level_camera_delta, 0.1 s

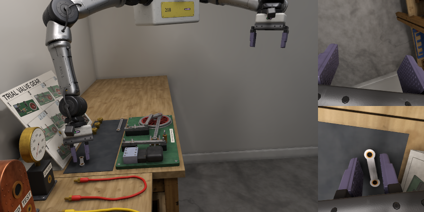R -288 424 794, 11 94 -33, -95 0 -31, 30. L 389 106 982, -11 99 -11, -84 -3 54, 94. Base. Camera 450, -2 31 95, 100 6 0

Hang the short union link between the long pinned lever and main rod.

R500505499500500500500 L500500500 B500500500
